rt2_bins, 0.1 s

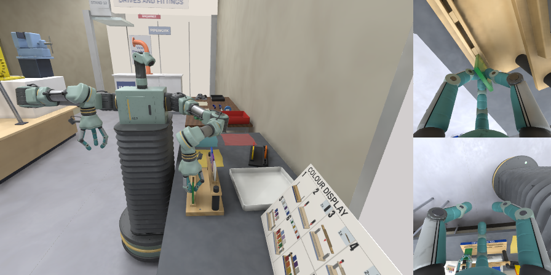R 401 -150 229, 0 1 -100, -79 61 0, 44, tips 0 -30 146, 26 15 147, -26 15 146. L 568 298 92, -3 5 -100, 1 100 5, 5, tips 0 14 146, 7 -5 144, -8 -5 145. Base. Camera 1294 307 617, -93 7 -37, 7 100 1

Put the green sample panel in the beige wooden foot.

0 128 128 128 128 128 128 176 128 128 128 128 128 128 128 128 128 128 128 127 128 128 128 255 128 128 128 128 128 128 128 128 128 128 128 128
